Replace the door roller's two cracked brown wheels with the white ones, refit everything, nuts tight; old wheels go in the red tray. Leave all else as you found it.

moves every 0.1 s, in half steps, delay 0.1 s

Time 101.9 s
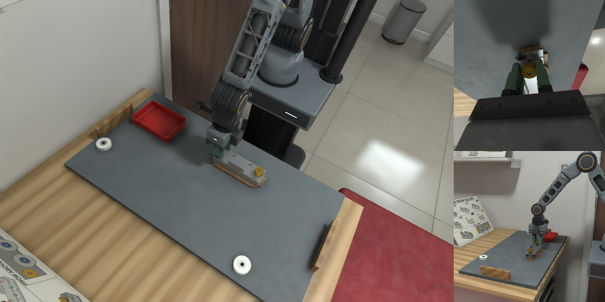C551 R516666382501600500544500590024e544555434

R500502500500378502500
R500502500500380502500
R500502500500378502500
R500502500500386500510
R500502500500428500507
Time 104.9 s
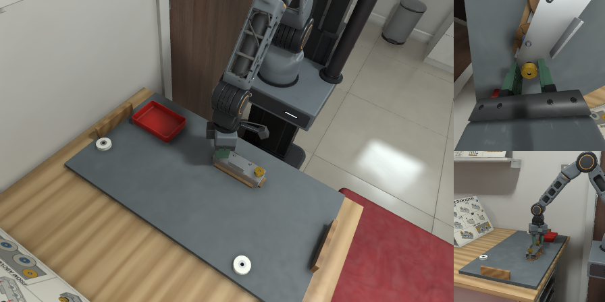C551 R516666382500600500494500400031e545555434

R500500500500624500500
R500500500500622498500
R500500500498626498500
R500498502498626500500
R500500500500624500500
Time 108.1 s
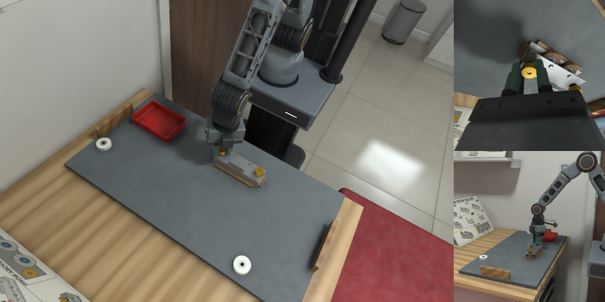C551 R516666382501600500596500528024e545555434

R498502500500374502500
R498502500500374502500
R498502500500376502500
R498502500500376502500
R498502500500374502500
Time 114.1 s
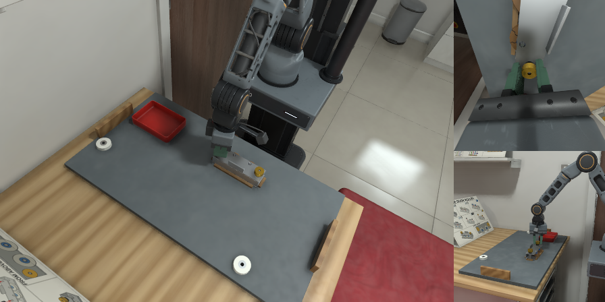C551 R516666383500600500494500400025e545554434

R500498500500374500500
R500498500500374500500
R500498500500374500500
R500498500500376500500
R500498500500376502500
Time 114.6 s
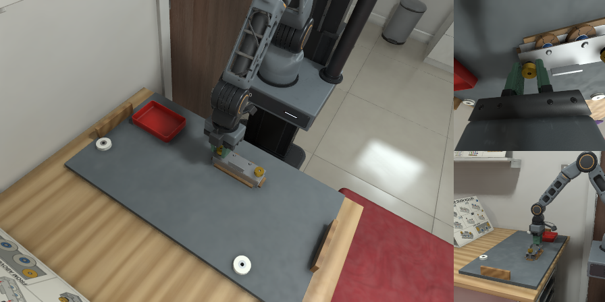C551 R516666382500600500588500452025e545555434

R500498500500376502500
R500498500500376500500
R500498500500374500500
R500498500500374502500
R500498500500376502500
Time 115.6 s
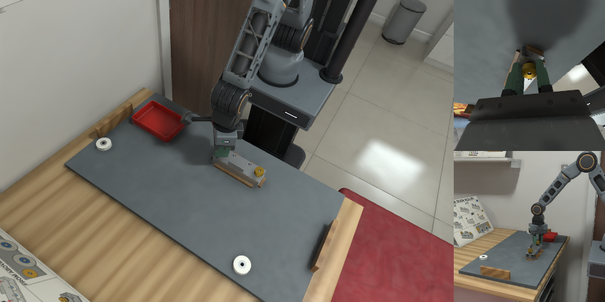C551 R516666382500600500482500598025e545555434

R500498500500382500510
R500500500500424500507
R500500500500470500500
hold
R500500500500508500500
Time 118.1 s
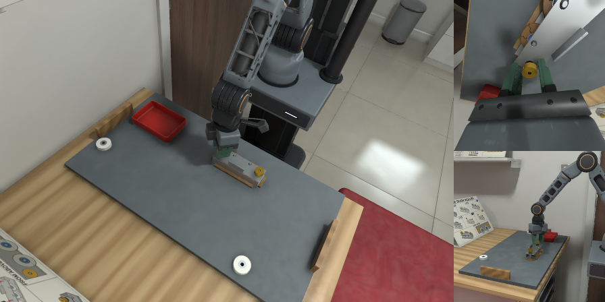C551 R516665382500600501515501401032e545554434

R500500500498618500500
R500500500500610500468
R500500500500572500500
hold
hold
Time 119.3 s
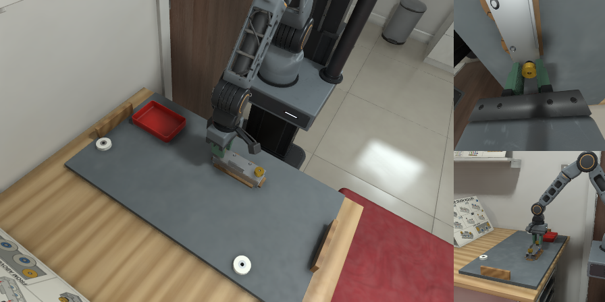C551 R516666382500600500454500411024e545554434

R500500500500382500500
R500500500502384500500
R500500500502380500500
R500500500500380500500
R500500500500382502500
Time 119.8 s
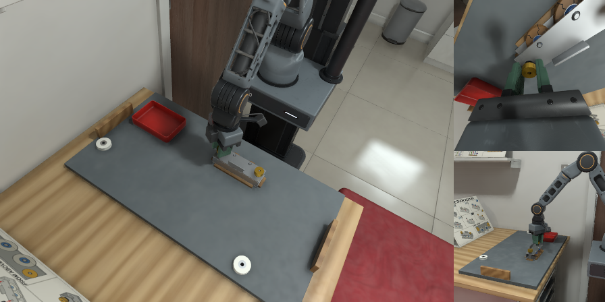C551 R516665382500600500555500416024e545554434

R500500500500382502500
R500500500502380502500
R500500500502380502500
R500500500500382502500
R500500500500382502500
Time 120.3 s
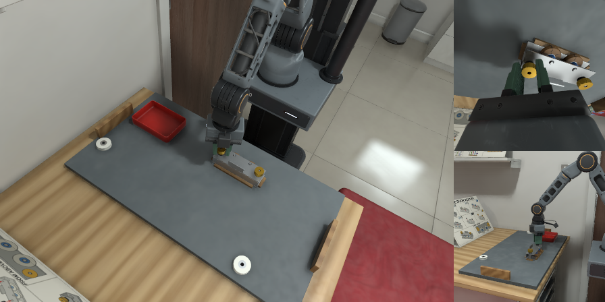C551 R516665383500600500600500508024e545554434

R500500500500382502500
R500500500500382502500
R500500500500380502500
R500500500500380502500
R500500500500382502500
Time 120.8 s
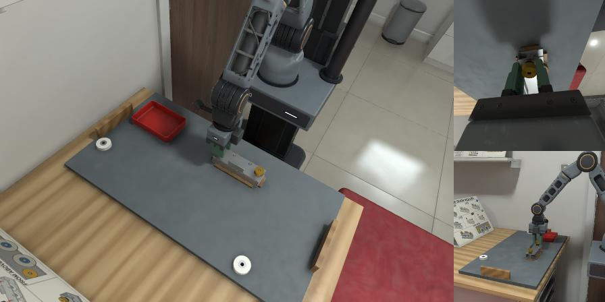C551 R516665383500600500542500591024e545554434

R500500500500382502500
R500500500500382500500
R500500500500382500500
R500500500500388500500
R500500500500428500500
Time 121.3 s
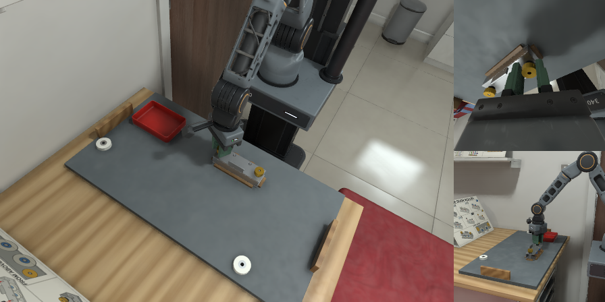C551 R516665382500600500441500581024e545554434

R500500500500472500500
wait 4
R500502500
hold
hold
R500498500
R500492500
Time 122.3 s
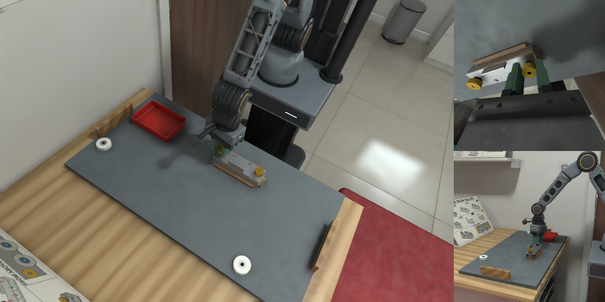C551 R516665382500600500425500566024e545554434

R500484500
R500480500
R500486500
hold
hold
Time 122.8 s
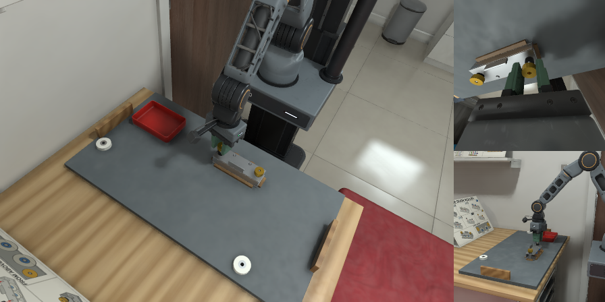C551 R516662382500600500425500566024e546553436

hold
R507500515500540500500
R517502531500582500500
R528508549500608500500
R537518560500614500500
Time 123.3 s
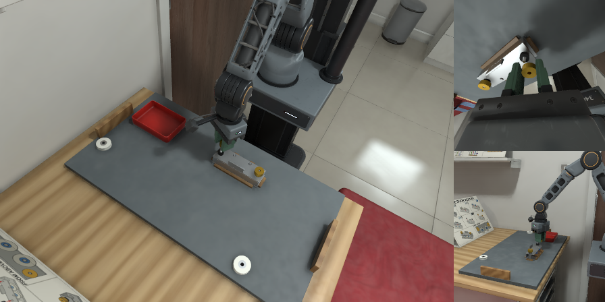C551 R519662387500600500455500589025e547552438

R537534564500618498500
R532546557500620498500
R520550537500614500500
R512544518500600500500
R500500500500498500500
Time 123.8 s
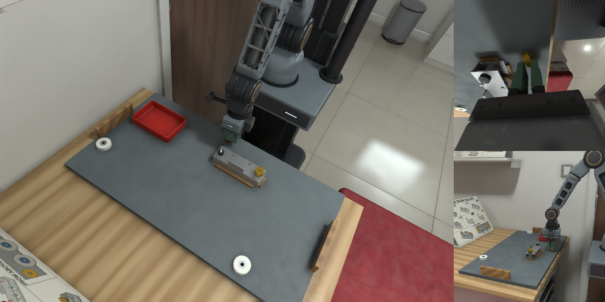C551 R526670399500600500544500590005e548550441

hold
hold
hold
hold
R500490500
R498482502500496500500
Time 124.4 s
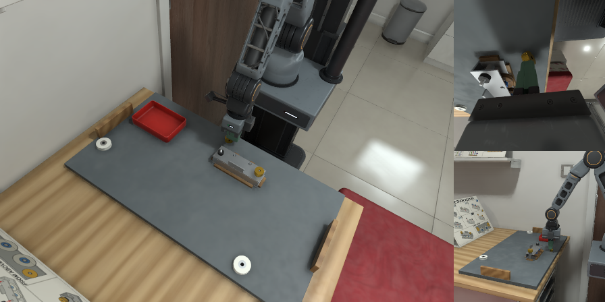C551 R526671399500600500544500590000e548550441

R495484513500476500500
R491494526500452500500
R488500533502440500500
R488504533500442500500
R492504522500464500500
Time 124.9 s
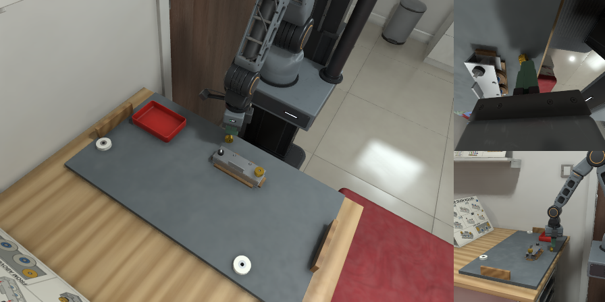C551 R524668404500600500517500599000e549548445

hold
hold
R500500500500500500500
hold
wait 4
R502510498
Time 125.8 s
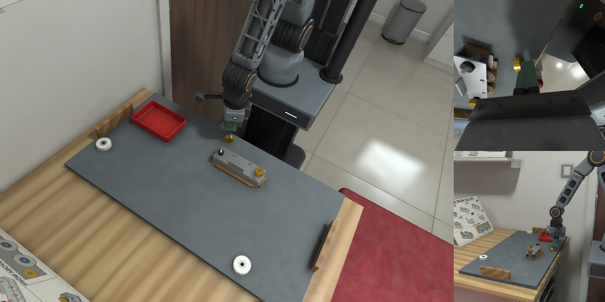C551 R523669407500600500501500600000e548548446

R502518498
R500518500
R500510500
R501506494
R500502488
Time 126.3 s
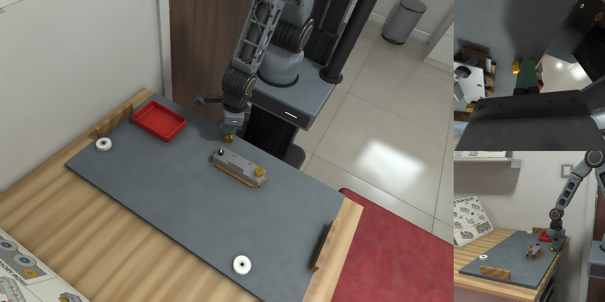C551 R523672406500600500501500600000e547549443

R499498484
R501494484
R500494482
R500494482
R500486488
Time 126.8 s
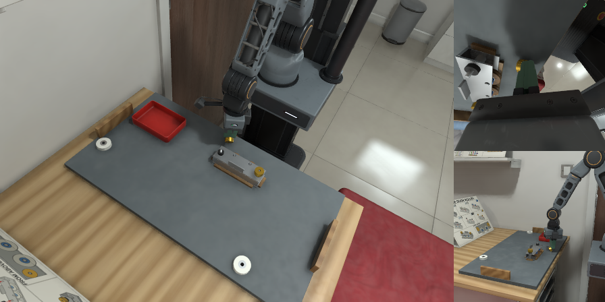C551 R523671402500600500501500600000e547550442

R499480496
R500484500
R500492500
hold
hold
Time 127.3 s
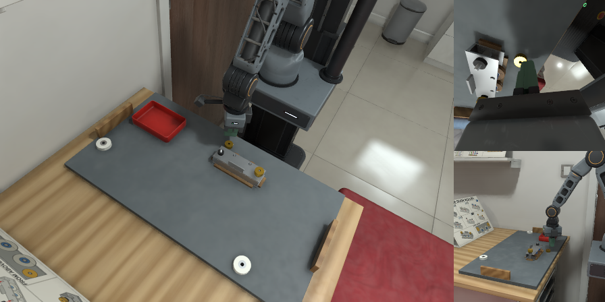C551 R523668401500600500501500600000e548549443

R512486477500540500537
R527472450500582500500
R544464418500606500500
R555466397500612498500
R562474383500616498500
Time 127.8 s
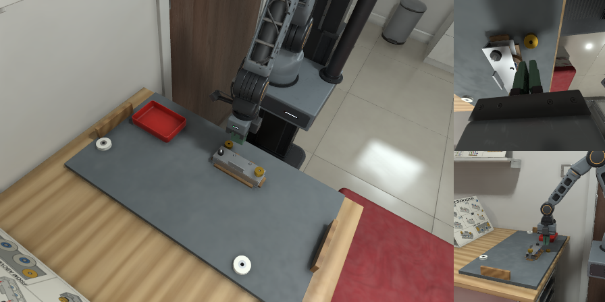C551 R530662389500600500555500583009e552549442

R562486385500618498500
R549504410498614498500
R531516443498602500500
R515516473498564500500
R506508489500526498500
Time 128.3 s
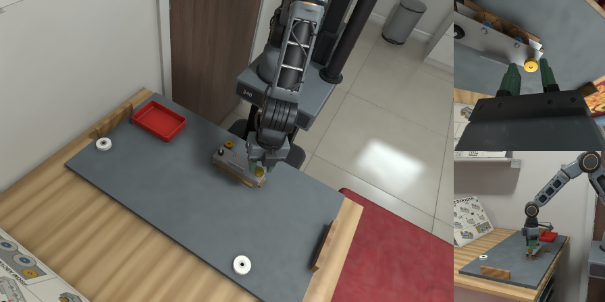C551 R542662366499600500600501502037e556555429

hold
hold
hold
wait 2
R498510502
R499520504
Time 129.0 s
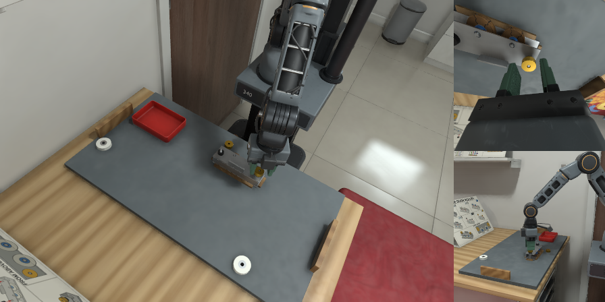C551 R543662366500600500600500497037e556556428

R498522502
R500516500
hold
hold
hold
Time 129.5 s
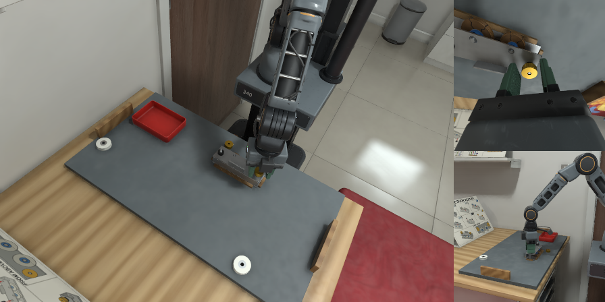C551 R543666366500600500600500497037e556557426

R500500500500500500463
hold
hold
hold
hold
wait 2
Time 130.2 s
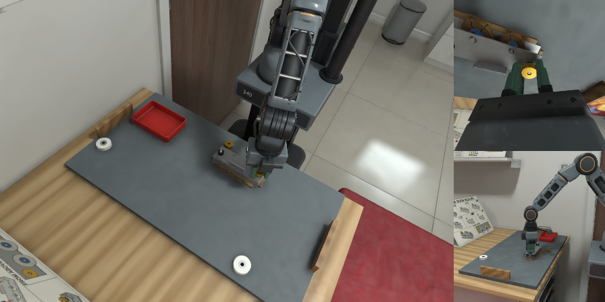C551 R543666366500600500600500497024e556557426

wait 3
R500500500500456500500
R500500500500414500500
R500500500500394500500
R500500500500392502500
R500500500500390502500
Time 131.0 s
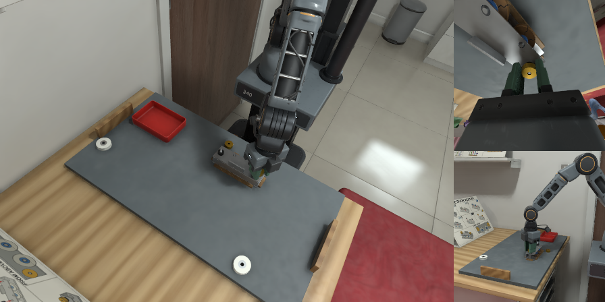C551 R543666366500600500585500552024e556557426

R500500500500390502500
R500500500500392500500
R500500500500392500500
R500500500500392502500
R500500500500392502500
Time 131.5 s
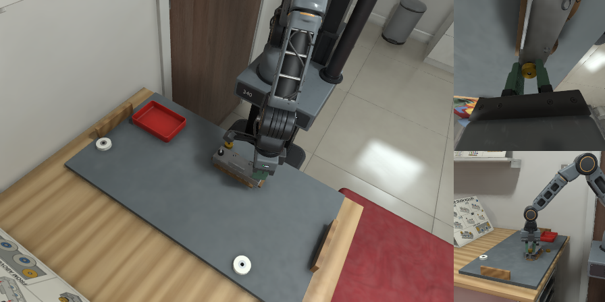C551 R543666366501600500504500600024e556557426

R500500500500392500500
R500500500500392500500
R500500500500392500500
R500500500500398500510
R500500500500434500507
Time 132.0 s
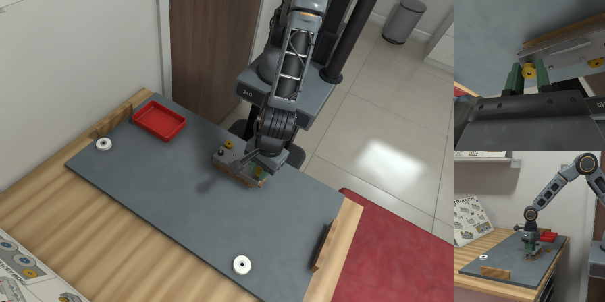C551 R543666366500600500420500560024e556557426

hold
hold
hold
hold
R500500500500508500500
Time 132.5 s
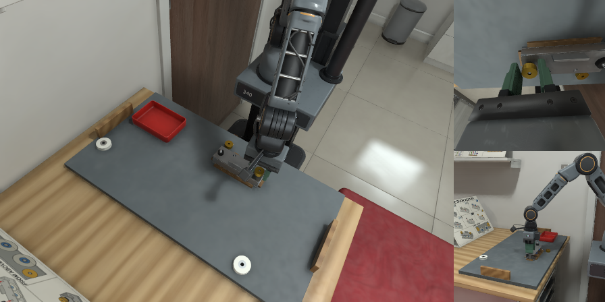C551 R543666366500600500410500543031e556557426

R500500500500548500500
R500498500500594500500
R500498500500620500500
R500500500500624500500
R500500500500624500500
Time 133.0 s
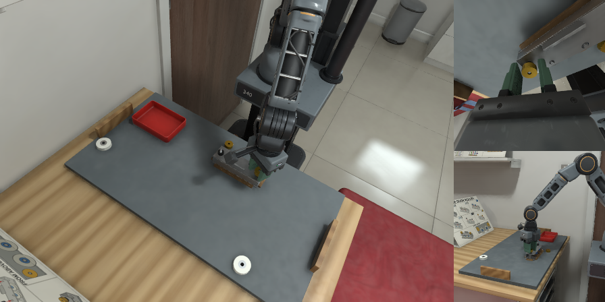C551 R543666366500600500456500590031e556557426

R500500500500626500500
R500500500498626500500
R500500500498626500500
R500500500500624498500
R500500500500626498500
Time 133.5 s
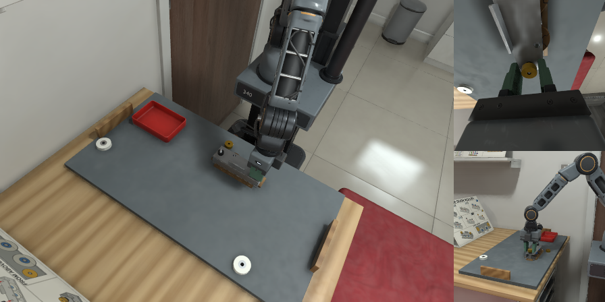C551 R543666366500600500562500578031e556557426

R498500500500624500500
R500500500500624500500
R500500500500624498500
R500500500500624498500
R500500500500624500500
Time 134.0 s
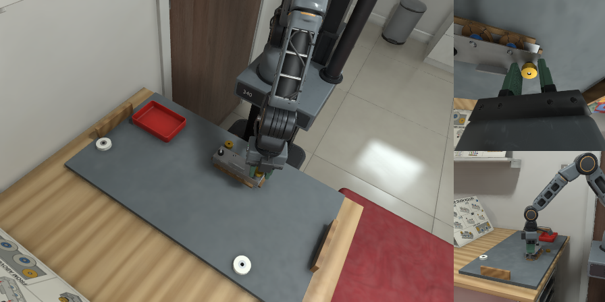C551 R543666366500600500598500478031e556557426

R500500500500626500500
R500500500500626500500
R498498500500626498500
R500500500498624500500
R500500500498624500500
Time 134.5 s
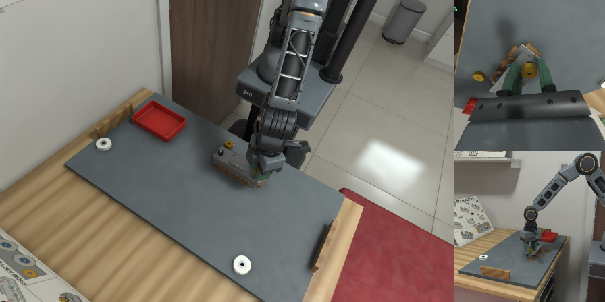C551 R542666366500600500522500403031e556557426

R500500500500624500500
R500498500500626498500
R500500500500626498500
R500500500500624500500
R500500500500624500500
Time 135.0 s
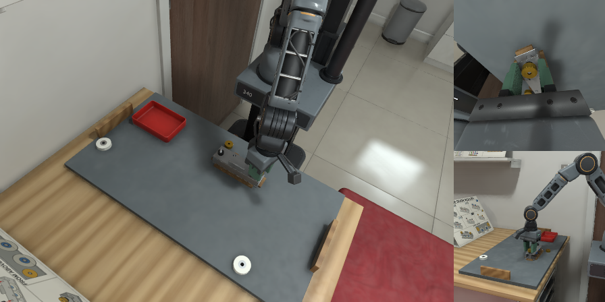C551 R543666366500600500422500438031e556557426

R500500500498616500469
R500500502498576500500
R500500500500530500500
hold
hold
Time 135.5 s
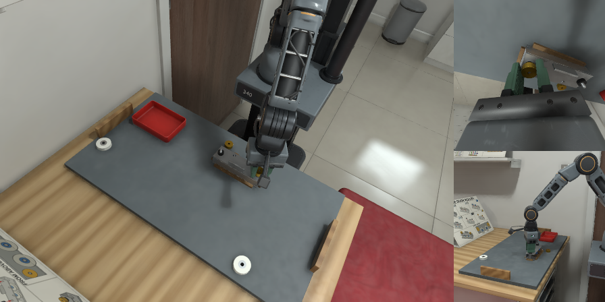C551 R543666366500600500400500500025e556557426

hold
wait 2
R500500500500450500500
R500500500500400500500
R500500500500376500500
R500500500500376502500
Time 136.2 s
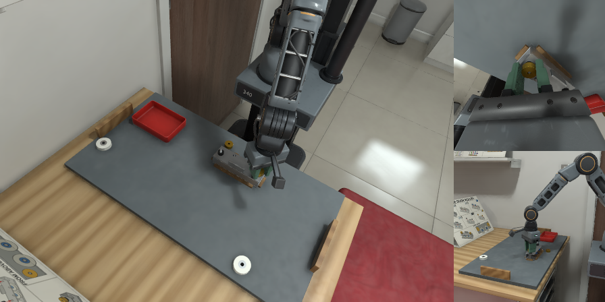C551 R543666366500600500410500456025e556557426

R500500500500376502500
R500500500500376502500
R500500500502376500500
R500500500500374500500
R500500500500374502500
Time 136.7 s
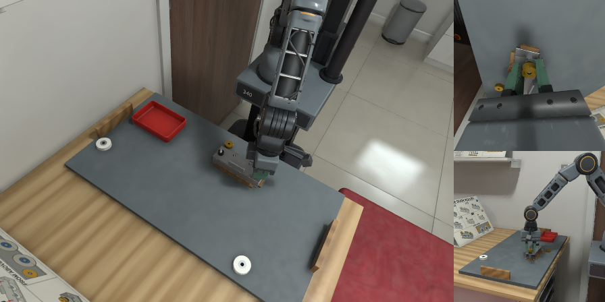C551 R542666366500600500500500400024e556557426

R500500500500374502500
R500500500502374502500
R500500500502376500500
R500500502500376500500
R500500502500376502500
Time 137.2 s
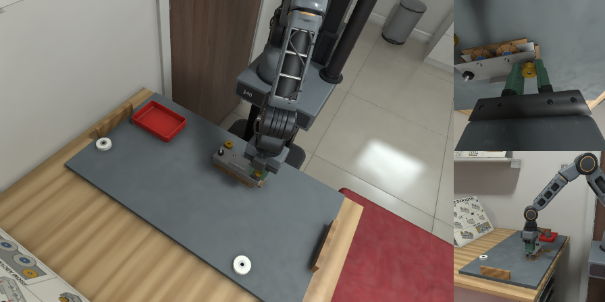C551 R543666366500600500591500457024e556557426

R500500502500376502500
R500500500502374502500
R498502500502376502500
R498502500500374502500
R498500502498376502500
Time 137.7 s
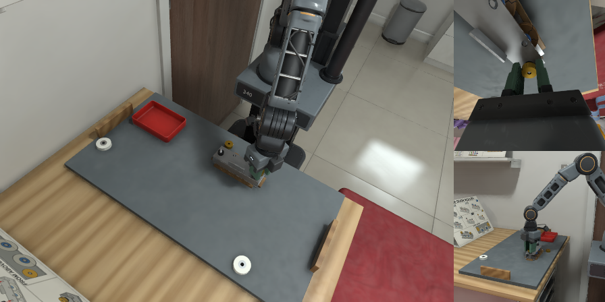C551 R543666366501600500578499563024e556557426

R498500500500374502500
R498502500500376502500
R498502500500376502500
R498502500500376500500
R498502500500374500500
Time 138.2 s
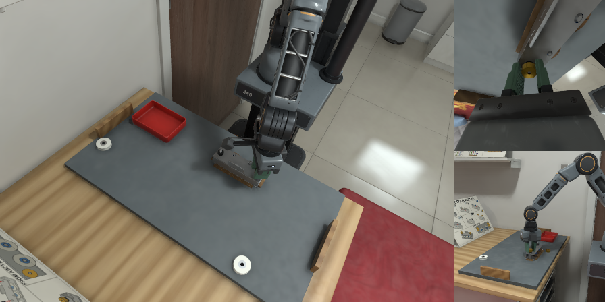C551 R543666366500600500477500597024e556557426

R500502500500374500500
R500502500498384500510
R500502500498426500507
hold
R500502500500496500500
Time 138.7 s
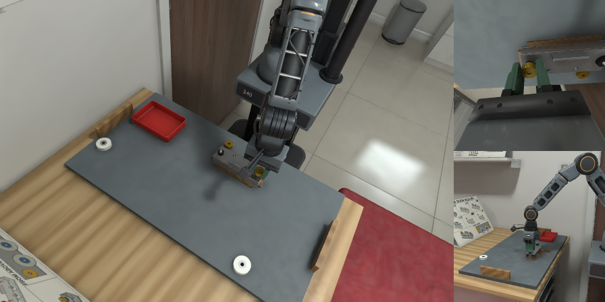C551 R543666366500600500410500543024e556557426

hold
hold
R500498498500508500500
R500498498500550500500
R500498500500596500500
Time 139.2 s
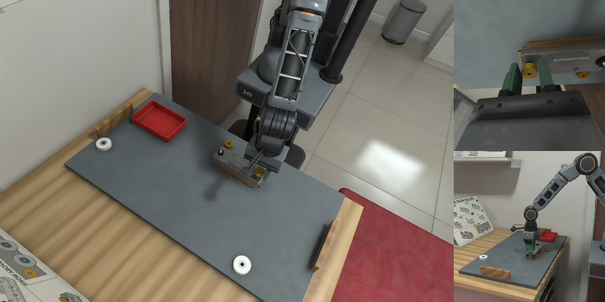C551 R543666366500600500412500548031e556557426

R500500502500618500500
R500500500500624500500
R500500500500624500500
R500500500500624500500
R500500500498626500500
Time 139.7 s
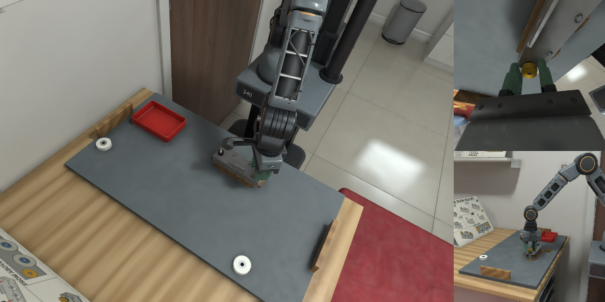C551 R543666366500600500499500600031e556557426

R500500500498626500500
R500498500500626498500
R498498500500624498500
R498500498500624500500
R500500500500624500500
